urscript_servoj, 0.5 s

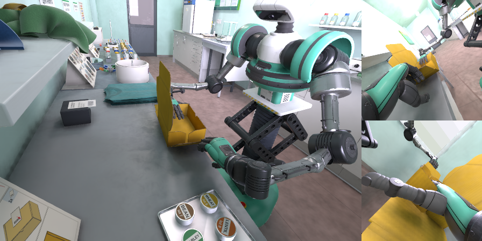R joints 25 20 -9 84 85 -86 -87, 478 -108 771, 9 45 -89, -8 89 44, 96, tips 122 1 32, 26 142 100, 4 153 102, -18 145 97, -39 122 87. L joints 25 39 -1 79 110 -96 -85, 458 265 845, 2 -56 -83, -2 83 -56, 39, tips 15 -20 124, 21 -74 126, 4 -74 125, -13 -75 122, -28 -76 109. Torso joints 224. Base. Camera 733 662 1244, -31 -81 -50, -95 32 7
servoj([0.4335, 0.3489, -0.1647, 1.4634, 1.4781, -1.5001, -1.5154]) # right
rq_move(0) # right
set_thumb([0.122, 0.001, 0.032]) # right
set_index([0.026, 0.142, 0.100]) # right
set_middle([0.004, 0.153, 0.102]) # right
set_ring([-0.018, 0.145, 0.097]) # right
set_little([-0.039, 0.122, 0.087]) # right
servoj([0.4328, 0.6893, -0.0239, 1.3737, 1.9162, -1.6781, -1.4895]) # left
rq_move(152) # left
set_thumb([0.015, -0.020, 0.124]) # left
set_index([0.021, -0.074, 0.126]) # left
set_middle([0.004, -0.074, 0.125]) # left
set_ring([-0.013, -0.075, 0.122]) # left
set_little([-0.028, -0.076, 0.109]) # left
set_torso([0.224])
set_base([0.000, 0.000, 0.0000])

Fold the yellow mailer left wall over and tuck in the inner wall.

servoj([0.4399, 0.3346, -0.1688, 1.3982, 1.4877, -1.5073, -1.5344]) # right
set_thumb([0.122, 0.001, 0.031]) # right
set_index([0.026, 0.142, 0.098]) # right
set_little([-0.039, 0.123, 0.085]) # right
servoj([0.4372, 0.6808, -0.0274, 1.3688, 1.9148, -1.6728, -1.4876]) # left
set_ring([-0.013, -0.074, 0.122]) # left
set_little([-0.027, -0.076, 0.109]) # left
set_torso([0.223])
